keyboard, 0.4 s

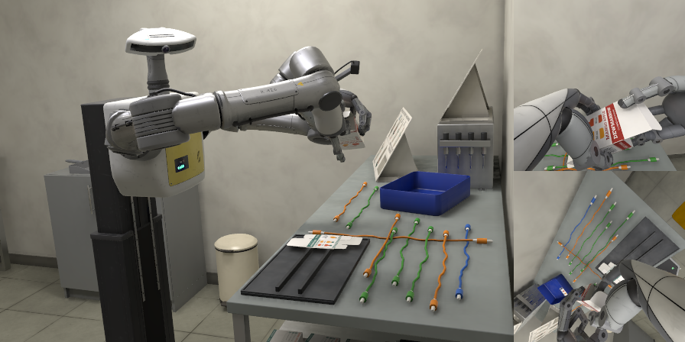R 198 169 1342, 33 11 94, 4 99 -13, 62, tips 15 28 134, 25 64 135, 5 150 123, -11 64 131. L 211 208 1393, 0 86 -50, -99 7 13, 63, tips 12 -10 134, 26 -88 135, 8 -91 135, -11 -46 60. Base. Camera 563, -1 21 98, 100 7 0

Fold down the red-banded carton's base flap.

R> a3 f11 s5 i4 e4 l3 L> x15
